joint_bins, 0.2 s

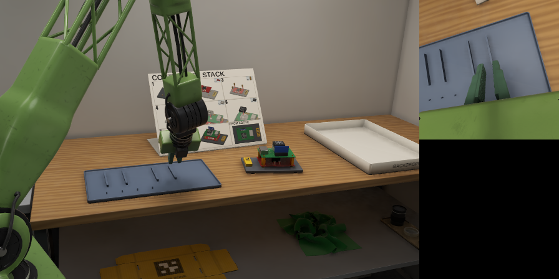R joints -12 33 136 108 32 18, 650 246 882, 22 56 -80, 93 -37 0, 16. Torso joints 580. Base. Camera -63 -807 1402, 59 73 -33, 78 -62 2

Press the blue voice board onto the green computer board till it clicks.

128 128 128 128 128 128 39 128 128 128 128
